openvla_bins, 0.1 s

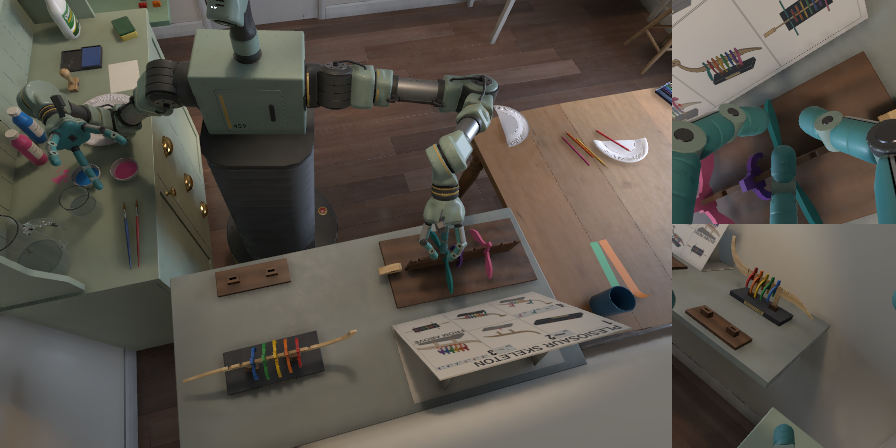R -571 -145 880, 69 69 -22, -72 67 -16, 142, tips 0 -82 147, 71 41 147, -71 41 147. L 260 69 915, 9 89 44, -98 16 -12, 24, tips 0 20 146, 17 -10 146, -17 -10 147. Base. Camera 1017, 5 -43 -90

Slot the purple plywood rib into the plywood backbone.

128 128 128 128 128 128 255 128 128 128 128 128 128 128 128 128 143 122 134 128 128 128 43 128 128 128 128 128 128 128 128 128 128 128 128
